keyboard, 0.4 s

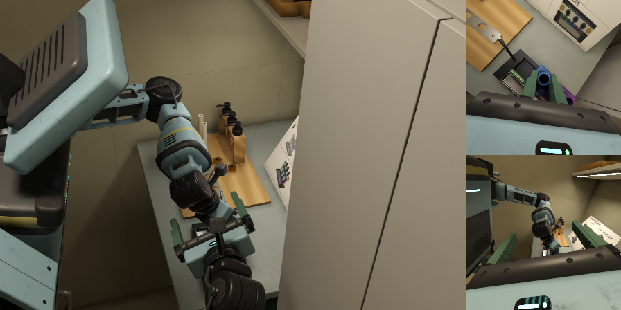R -36 671 708, -25 7 96, 90 -34 26, 110. L 10 941 973, 43 81 40, 69 0 -73, 24. Base. Camera 1081, 1 60 80, 100 -2 0

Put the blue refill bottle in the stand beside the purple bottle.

L> f5 x23
